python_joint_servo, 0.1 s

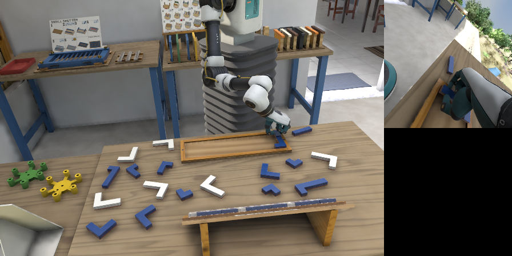R joints 13 14 93 47 -87 -57, 455 -217 839, -1 1 -100, 47 88 0, 8, tips 18 30 107, 18 62 108, 6 45 62, -10 43 56, -22 42 51. Torso joints 423. Base. Camera 1148 -1052 1536, -73 45 -52, 56 82 -8
arm.servo_j([0.229, 0.244, 1.623, 0.812, -1.518, -1.004])
arm.gripper.move(0.008)
arm.move_thumb(0.018, 0.030, 0.107)
arm.move_index(0.018, 0.062, 0.108)
arm.move_middle(0.006, 0.045, 0.062)
arm.move_ring(-0.010, 0.043, 0.056)
arm.move_little(-0.022, 0.042, 0.051)
torso.move(0.423)
base.move(0.000, 0.000, 0.000)

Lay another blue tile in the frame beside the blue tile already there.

arm.servo_j([0.226, 0.241, 1.611, 0.809, -1.507, -1.015])
arm.gripper.move(0.000)
arm.move_thumb(0.019, 0.041, 0.101)
arm.move_index(0.020, 0.050, 0.102)
arm.move_ring(-0.011, 0.043, 0.056)
